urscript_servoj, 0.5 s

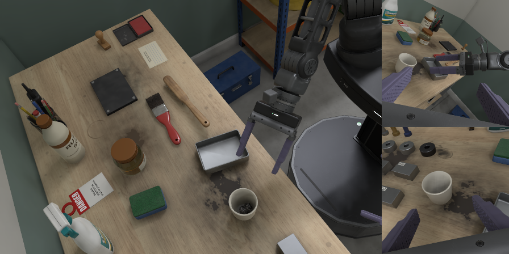R joints -49 27 -28 119 25 -4 146, 592 31 122, 68 33 -66, 46 -89 2, 90. L joints -75 -62 -74 111 -12 58 131, 469 258 248, 43 -86 -28, -79 -50 36, 110. Torso joints 572. Camera 832 351 920, -15 -53 -83, -86 48 -15
servoj([-0.8593, 0.4627, -0.4949, 2.0788, 0.4422, -0.0743, 2.5523]) # right
rq_move(46) # right
servoj([-1.3080, -1.0772, -1.2856, 1.9440, -0.2019, 1.0177, 2.2856]) # left
rq_move(0) # left
set_torso([0.572])

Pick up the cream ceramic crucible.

servoj([-0.7433, 0.5587, -0.3373, 2.0403, 0.4470, -0.2355, 2.6068]) # right
